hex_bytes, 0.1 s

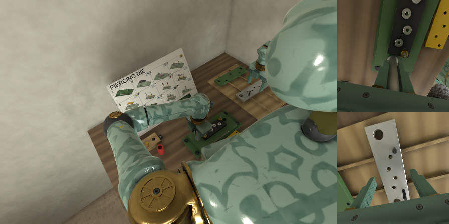R 387 725 697, 0 100 0, 53 0 -85, 72. L 52 713 409, 0 100 0, 56 0 -83, 17. Base. Camera 779, -9 79 61, 99 12 0

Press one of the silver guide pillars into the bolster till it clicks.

8008008008008008005908008017F3800800800BDD800800800
